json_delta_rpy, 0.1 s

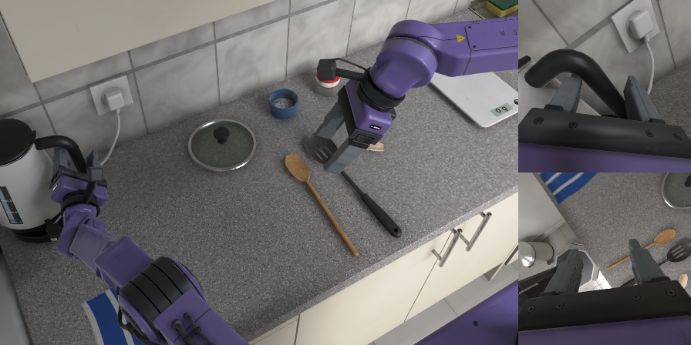R 474 -26 320, 18 40 -90, 91 -42 0, 66. L 830 330 150, 97 -26 -2, -21 -71 -67, 59. Camera 31 367 992, 53 -31 -79, -50 -87 0

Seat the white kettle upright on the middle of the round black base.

{"left": {"position": {"x": -0.8, "y": -1.8, "z": -1.1}, "grip": 0.57}}
